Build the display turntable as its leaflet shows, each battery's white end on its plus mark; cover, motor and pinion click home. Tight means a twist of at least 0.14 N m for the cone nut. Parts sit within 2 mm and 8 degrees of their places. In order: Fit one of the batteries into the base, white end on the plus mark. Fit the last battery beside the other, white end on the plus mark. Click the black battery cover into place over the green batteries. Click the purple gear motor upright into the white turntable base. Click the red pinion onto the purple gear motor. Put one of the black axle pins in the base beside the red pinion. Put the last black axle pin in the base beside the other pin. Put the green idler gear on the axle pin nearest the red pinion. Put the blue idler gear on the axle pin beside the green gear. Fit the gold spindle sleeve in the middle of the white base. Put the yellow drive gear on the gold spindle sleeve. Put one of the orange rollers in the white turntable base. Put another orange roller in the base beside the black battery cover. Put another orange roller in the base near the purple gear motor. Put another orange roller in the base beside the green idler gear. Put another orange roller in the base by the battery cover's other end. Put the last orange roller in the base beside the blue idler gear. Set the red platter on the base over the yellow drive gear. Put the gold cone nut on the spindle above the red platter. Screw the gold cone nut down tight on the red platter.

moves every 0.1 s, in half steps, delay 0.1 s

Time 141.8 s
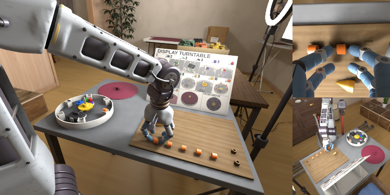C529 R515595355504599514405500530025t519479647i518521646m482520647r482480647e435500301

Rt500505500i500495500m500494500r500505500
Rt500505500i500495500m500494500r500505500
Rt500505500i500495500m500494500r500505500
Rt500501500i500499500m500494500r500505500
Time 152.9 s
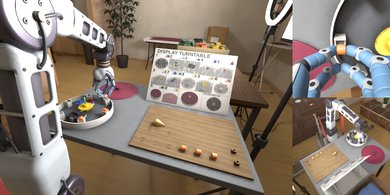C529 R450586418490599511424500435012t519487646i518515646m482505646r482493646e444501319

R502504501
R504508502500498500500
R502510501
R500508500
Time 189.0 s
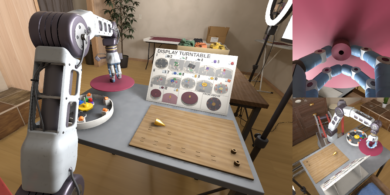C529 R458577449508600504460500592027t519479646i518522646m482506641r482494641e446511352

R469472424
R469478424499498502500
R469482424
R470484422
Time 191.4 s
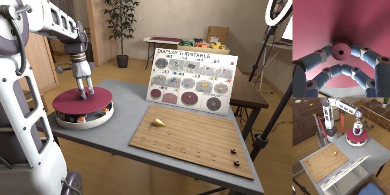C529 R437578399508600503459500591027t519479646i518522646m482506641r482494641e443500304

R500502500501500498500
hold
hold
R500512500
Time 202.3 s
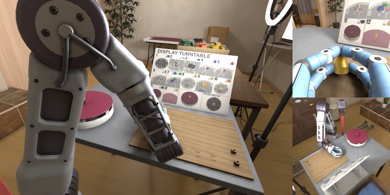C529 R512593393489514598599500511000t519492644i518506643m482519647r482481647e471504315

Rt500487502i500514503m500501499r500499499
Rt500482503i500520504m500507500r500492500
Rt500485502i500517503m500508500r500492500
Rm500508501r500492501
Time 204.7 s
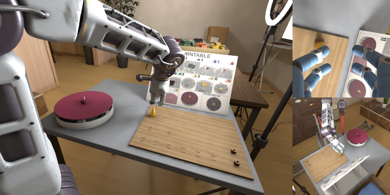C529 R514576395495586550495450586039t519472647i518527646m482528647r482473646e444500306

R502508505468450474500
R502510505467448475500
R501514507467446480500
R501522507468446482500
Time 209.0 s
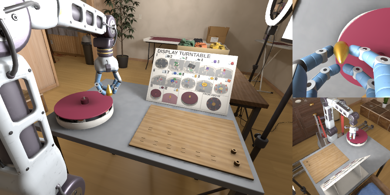C529 R458571399500600502409500459023t519481647i518520646m482510643r482490643e443500305

R389504506499438502500
R393512507499440502500
R411520506501452503500
R442526504501468503500
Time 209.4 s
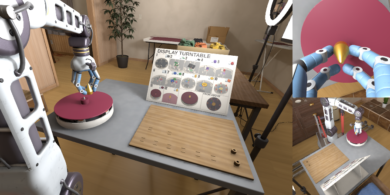C529 R435573400499600501435500424023t519481647i518520646m482510643r482490643e443500304

R471524503499482502500
hold
R498504499
hold
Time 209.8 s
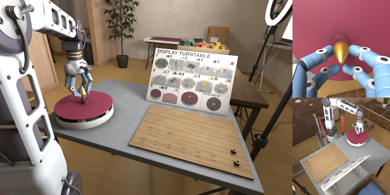C529 R429576400498600501445500417023t519481647i518520646m482510643r482490643e443500306

hold
R502500501502500501500
R502504501
R503506499
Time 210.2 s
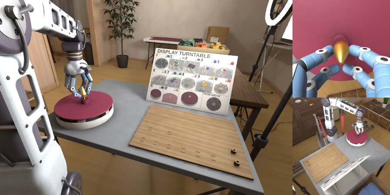C529 R429577400497600502444500417023t519481647i518520646m482510643r482490643e443500306

R502508501
R502508501
R500508500
R500506500
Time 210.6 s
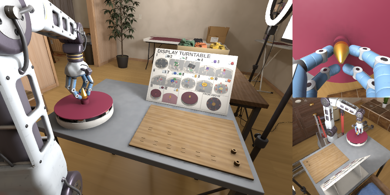C529 R430578400497600502444500417023t519481647i518520646m482510643r482490643e443500306

hold
hold
R503500503500528500500t500509497i500486496m500498500r500502500
R506500507502562501500t500510497i500485495m500497499r500503499
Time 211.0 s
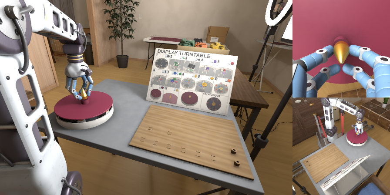C529 R430579400497600502444500417023t519481647i518520646m482510643r482490643e443500306

R511500509502590501500
R516500509500608500500
R517500505500618500500
R517500501500620500500
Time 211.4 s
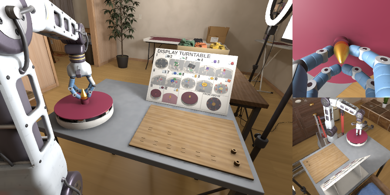C529 R432579402499600503407500463022t518482647i518520646m482507643r482493643e443500306

R519500497500620500500
R518502494500618500500
R515502491500618500500
R512500488500620500500
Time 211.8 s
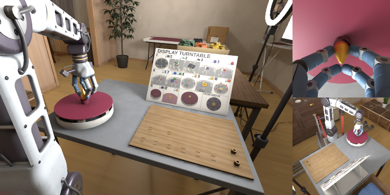C529 R436579401502600503412500548022t518482647i518520646m482507643r482493643e443500306

R511500485500620500500
R507500483502620501500
R502500484502620501500
R499502482500620500500
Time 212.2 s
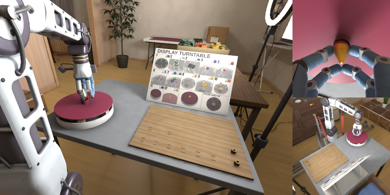C529 R438579398503600500481500598022t518482647i518520646m482507643r482493643e443500304

R494502482500620500500
R491500485500620500500
R488500488500620500500
R485502489500620500500
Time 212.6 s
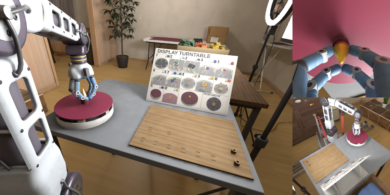C529 R436579394502600497572500570022t518481647i518520646m482507643r482493643e443500303

R483502493500620500500
R482500497500620500500
R482500501502620501500
R482502506502618501500
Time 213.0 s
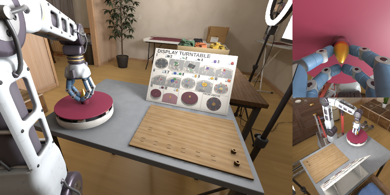C529 R433579393499600496599500489022t518481647i518520646m482507643r482493643e443500302

R485502509500618500500
R486500512500616500500
R490500513500602500500
R494502510500578500500
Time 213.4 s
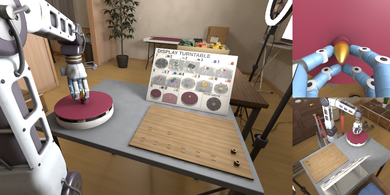C529 R429579395497600498557500418022t518481647i518520646m482507643r482493643e443500303

R498502506500544500500
hold
hold
R500500500499500502500
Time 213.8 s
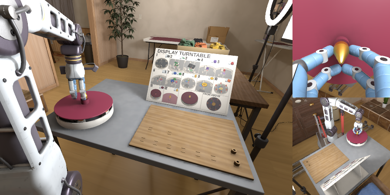C529 R429579396497600499533500405022t518481647i518520646m482507643r482493643e443500304

hold
R500502500500500500500
Rt500508497i500489497
R500500500t500503499i500496499
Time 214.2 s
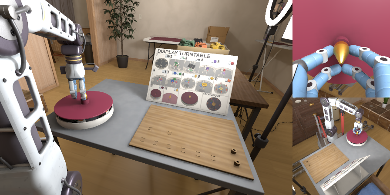C529 R429579396497600499533500405022t518481647i518520646m482507643r482493643e443500304

Rt500499500i500501500m500501500r500499500
R500500500
Rt500499500i500501500m500502500r500498500
Rt500499500
R500500500500496500500t500497500i500503500m500504501r500496501
R502500496500472500500t500494500i500506500m500510502r500490502
R504500491500440500500t500496500i500505500m500512503r500488503
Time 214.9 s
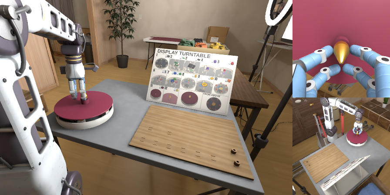C529 R429579396497600499536500407029t518478647i518523647m482510643r482490643e443500304

R509500489500410500500i500503500m500511503r500489503
R512500488500392500500i500499500m500508502r500492502
R515500489500382500500
R518498492500380500500
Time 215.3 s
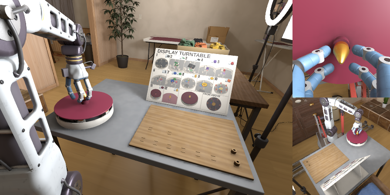C529 R431579394498600497587501450036t518475647i518526647m482523646r482477646e443500302

R519498497500380500500t500501499
R517500501501380498500m500501500
R517500505501380498500
R516500509500378500500r500499500
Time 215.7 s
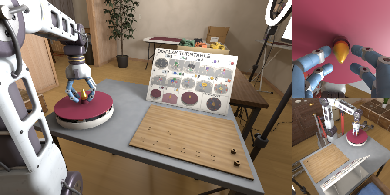C529 R434579393500600497597500525034t518475646i518525647m482524646r482476646e443500302

R514500514498378499500
R511500515499380497500
R508500516500380500500
R504500517500380500500
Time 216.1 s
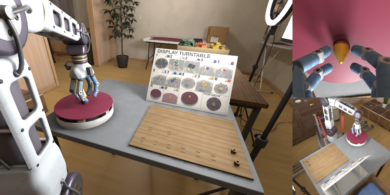C529 R438579396504600499531500595034t518476646i518525647m482524646r482475646e443500303

R499500519500380500500
R494500519500380500500
R491500516500380500500
R488500512500380500500
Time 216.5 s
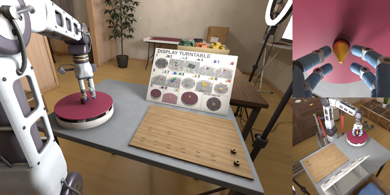C529 R437579400503600502446500584034t518476646i518525647m482525646r482475646e443500305

R485500511500378500500
R484500508501378498500
R483500504501380498500
R481500499500380500500
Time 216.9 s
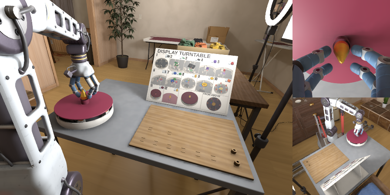C529 R434579402501600504401500511034t518476646i518525647m482525646r482475646e443500306

R482500497498380499500
R483500493498380499500
R486502488500380500500
R489500485500382500500
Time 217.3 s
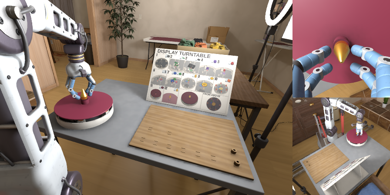C529 R430579401498600502429500430034t518476646i518525647m482525646r482475646e443500307

R493500486500398500500
R496500490500422500500
R499500493500456500500
hold
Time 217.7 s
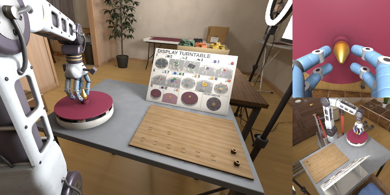C529 R429579398497600501488500401034t518476646i518525647m482525646r482475646e443500305

hold
hold
Rt500503500i500496500m500497500r500503500
Rt500506500i500493500m500494500r500506500
Rt500509500i500490500m500490500r500509500
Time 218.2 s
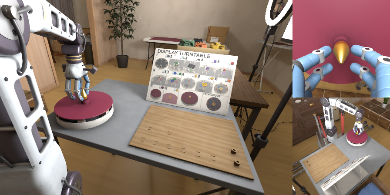C529 R429579398497600501490500401031t518477646i518524647m482523646r482476646e443500305

Rt500510500i500489500m500490500r500511500
Rt500501499i500495498m500498499r500502499
Rt500504497i500490495m500496497r500504497
Rt500507496i500486493m500494496r500506496
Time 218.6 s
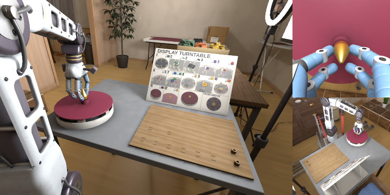C529 R429579398497600501490500401024t518481648i518521648m482515646r482485646e443500305

Ri500487495
R501498503500516500500t500510497i500485495m500493498r500507498
R501498507500544500500m500496499r500504499
R504500512500574500500
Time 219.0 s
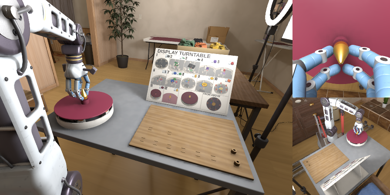C529 R429579398497600501481500402023t518481646i518520646m482508642r482492642e443500305

R507498514500600500500
R512498514500614500500
R514500512500620500500
R518500510500620500500
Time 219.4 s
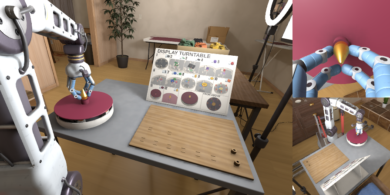C529 R431579401498600503420500440022t518481646i518520646m482507642r482493642e443500306

R519500506500620500500
R520500500500620500500
R519500497500622500500
R516500492500622500500
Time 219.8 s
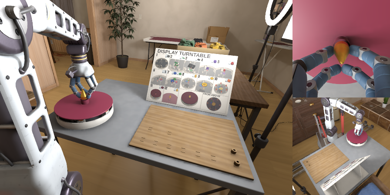C529 R435579402501600503403500524022t518482646i518520647m482507642r482493642e443500307

R515500489500620500500
R512500486500620500500
R509498484500620500500
R505500483500620500500
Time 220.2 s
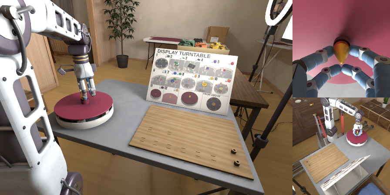C529 R437579399503600501458500591022t518482646i518520647m482507642r482493642e443500305

R501500481500620500500
R497500481500622500500
R492500484500622500500
R489500485500620500500
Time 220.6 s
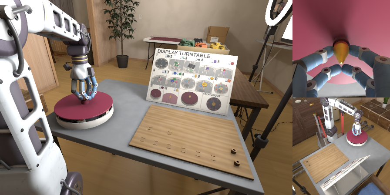C529 R438579396503600499534500594022t518481646i518520647m482507642r482493642e443500303

R486500488500620500500
R484500491500620500500
R483500495500620500500
R481500499502622501500
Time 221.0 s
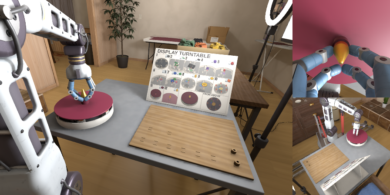C529 R434579393501600496597500523022t518481646i518519647m482507642r482493642e443500302

R481500503502622501500
R484500506499620502500
R485500511499620502500
R488500512500610500500
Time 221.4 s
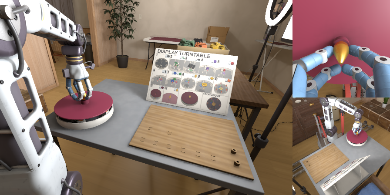C529 R431579394498600497586500448022t518481646i518519647m482507642r482493642e443500302

R491500511500592500500
R494500508500562500500
R498500504500528500500
hold
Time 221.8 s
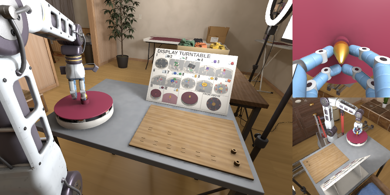C529 R429579396497600499533500406022t518481646i518519647m482507642r482493642e443500304

hold
R500498500t500507498i500489497
Rt500502499i500496499
Rt500499500i500501500m500501500r500499500
R500498500
Rt500499500i500501500m500502500r500498500
R500500500500496500500
R502500496500472500500t500497499i500503499m500504500r500496500
